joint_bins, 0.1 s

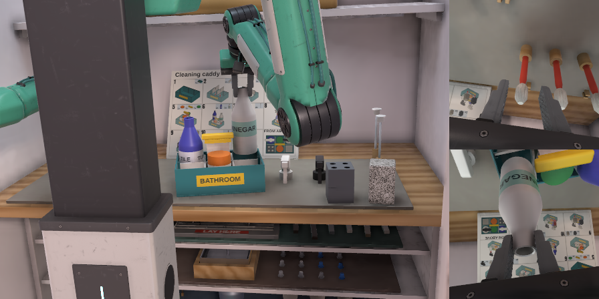R joints 1 10 -23 122 3 -91 15, 495 -141 1053, 48 9 -87, -19 98 -1, 26. L joints -3 18 -17 109 9 -76 19, 504 232 944, 43 -3 -90, 6 100 -1, 40. Torso joints 908. Base. Camera -858 -316 1287, 95 16 -28, 15 -99 -5

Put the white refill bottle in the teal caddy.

127 128 128 127 128 130 128 0 128 128 128 128 128 128 128 92 128 128 128 128
